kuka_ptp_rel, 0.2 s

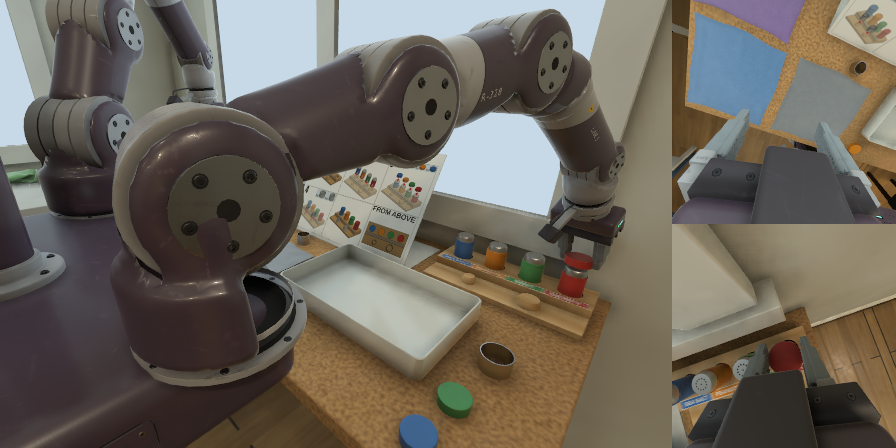R joints 15 71 -6 58 5 28 -9, 708 -345 112, 48 -8 -87, -17 -99 0, 45. L joints 41 26 -12 117 3 44 -33, 361 432 246, 8 2 -100, 18 -98 0, 94. Torso joints 710. Base. Camera -31 -401 393, 67 65 -37, 70 -71 2

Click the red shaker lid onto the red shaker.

R: PTP_REL {A1 -0.08, A2 -0.13, A3 0.42, A4 0.66, A5 -0.21, A6 -1.46, A7 0.70}
R: GRIP(35.0)
